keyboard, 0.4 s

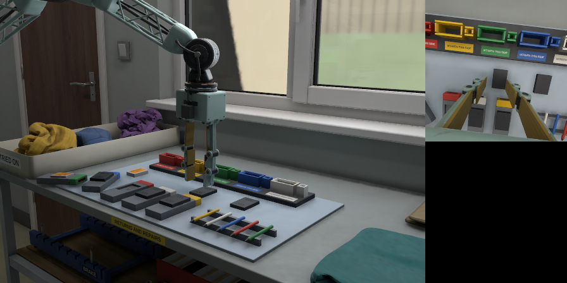R -38 375 1239, -3 100 0, 75 2 -67, 60. Base. Camera 439, 0 22 98, 100 0 0

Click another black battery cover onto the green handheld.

> d8 f8 s2 q1
